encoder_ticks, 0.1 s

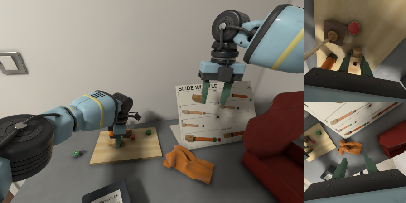R joints 146 25 -95 63 -72 106 -134, 603 -202 283, 0 0 -100, -11 -99 0, 50. L joints 125 5 -114 38 103 -88 137, 672 164 27, -6 19 -98, -96 -27 0, 29. Torso joints 355. Base. Camera 224 0 466, 90 0 -45, 0 -100 0
3710,2333,972,2763,1227,3252,522,50,3469,2104,755,2481,3225,1052,3604,29,355,0,0,2048

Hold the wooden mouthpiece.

3710,2332,972,2763,1227,3252,522,50,3468,2104,755,2481,3225,1052,3604,0,355,0,0,2048
